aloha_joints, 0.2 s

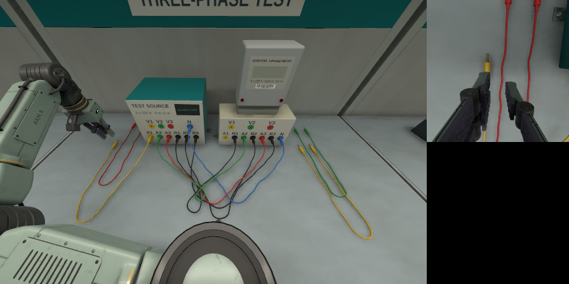R joints -86 97 73 77 -94 -96 5, 669 434 97, 21 0 -98, 4 -100 1, 19. Torso joints 596. Base. Head 0 46. Camera 237 0 487, 70 0 -72, 0 -100 0
[-1.506, 1.688, 1.280, 1.351, -1.649, -1.671, 0.082, 0.16, 0.596, 0.000, 0.000, 0.000, -0.001, 0.800]

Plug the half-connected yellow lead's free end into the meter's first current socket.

[-1.479, 1.698, 1.293, 1.275, -1.639, -1.664, 0.124, 0.16, 0.596, 0.000, 0.000, 0.000, -0.002, 0.800]
